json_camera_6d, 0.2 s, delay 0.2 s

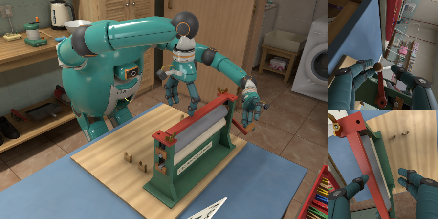R 54 -12 804, 0 86 51, -58 -41 70, 65, tips 0 -41 145, 12 40 146, -12 40 146. L 339 46 1017, -15 68 -71, 23 -68 -70, 36, tips 0 26 145, 12 -28 146, -12 -26 147. Base. Camera 671, 3 -85 -53
{"right": {"position": [0.054, -0.012, 0.804], "rotation": [-0.816, 0.297, -0.496, -0.578, -0.415, 0.703], "gripper": 0.065, "thumb": [0.000, -0.041, 0.145], "index": [0.012, 0.040, 0.146], "middle": [-0.012, 0.040, 0.146]}, "left": {"position": [0.339, 0.046, 1.017], "rotation": [0.961, 0.272, 0.058, 0.234, -0.677, -0.698], "gripper": 0.036, "thumb": [0.000, 0.026, 0.145], "index": [0.012, -0.028, 0.146], "middle": [-0.012, -0.026, 0.147]}, "base": [0.000, 0.000, 0.000]}

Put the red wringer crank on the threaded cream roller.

{"right": {"position": [0.081, 0.039, 0.802], "rotation": [-0.666, 0.375, -0.645, -0.745, -0.368, 0.557], "gripper": 0.065, "thumb": [0.000, -0.041, 0.145], "index": [0.012, 0.041, 0.146], "middle": [-0.012, 0.041, 0.146]}, "left": {"position": [0.352, 0.050, 1.037], "rotation": [0.888, 0.377, 0.263, 0.445, -0.560, -0.699], "gripper": 0.034, "thumb": [0.000, 0.026, 0.146], "index": [0.012, -0.025, 0.147], "middle": [-0.012, -0.025, 0.147]}, "base": [0.000, 0.000, 0.000]}
